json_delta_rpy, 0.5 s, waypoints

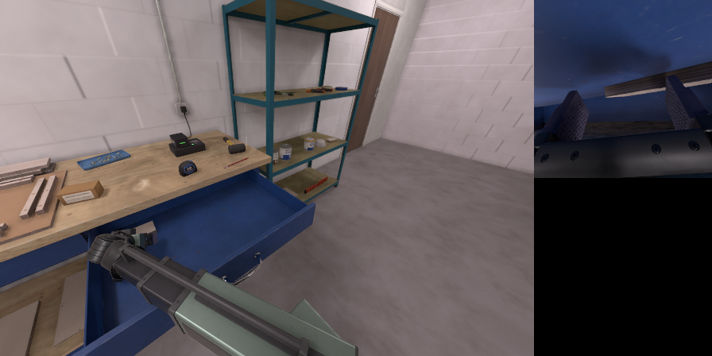R 686 189 778, 64 -33 -69, 45 89 0, 94. Base. Camera 24 112 1338, 65 -55 -52, -65 -76 0

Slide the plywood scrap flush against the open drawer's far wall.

{"arm": {"position": {"x": 15.8, "y": -8.5, "z": 0.1}, "rotation": {"roll": 0.2, "pitch": -0.1, "yaw": 19.9}}}
